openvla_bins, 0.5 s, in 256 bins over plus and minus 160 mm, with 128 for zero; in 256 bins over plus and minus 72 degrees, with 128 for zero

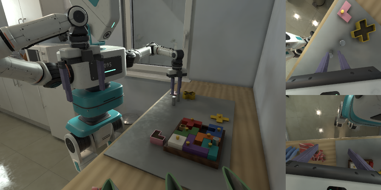R -209 -10 643, 1 92 39, 64 -30 71, 128. L 226 -17 1183, 1 93 37, 96 -12 27, 36. Base. Camera 537, -1 -92 -38

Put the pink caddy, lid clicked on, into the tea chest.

128 128 128 128 128 128 255 135 88 224 128 128 128 71 128 128 128
